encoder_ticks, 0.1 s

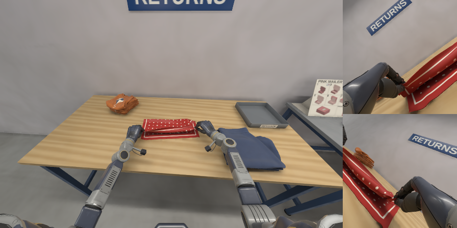R joints 36 28 -38 63 104 -34 -93, 666 -179 880, 65 36 -67, 57 36 74, 0, tips 17 41 124, 24 48 125, 6 46 125, -10 43 56, -22 42 51. L joints 57 20 -67 79 62 -3 -44, 638 198 880, 73 -13 -67, -66 11 -74, 0, tips 15 -41 124, 24 -47 125, 6 -46 125, -10 -43 56, -22 -42 51. Torso joints 595. Base. Head 0 40. Camera 118 0 1466, 76 0 -65, 0 -100 0
2463,2362,1620,2761,3235,1663,995,0,17,41,124,24,48,125,6,46,125,-10,43,56,-22,42,51,2698,2273,1283,2949,2751,2016,1552,0,15,-41,124,24,-47,125,6,-46,125,-10,-43,56,-22,-42,51,595,0,0,2048,2047,2505

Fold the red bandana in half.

2466,2402,1612,2743,3223,1613,981,0,21,81,101,17,28,114,3,27,111,-10,44,56,-21,42,51,2637,2258,1386,2965,2702,1952,1572,0,21,-81,101,17,-28,114,3,-27,112,-11,-42,56,-21,-41,51,595,0,0,2048,2047,2505
